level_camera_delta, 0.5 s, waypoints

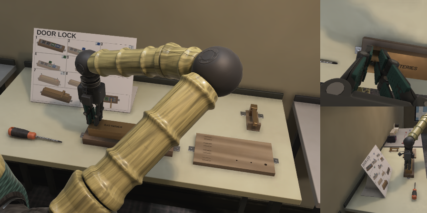R -198 823 973, 1 100 3, 96 0 -28, 16. Base. Camera 910, 3 62 79, 100 -5 0

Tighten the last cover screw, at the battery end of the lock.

R489500497499377499500
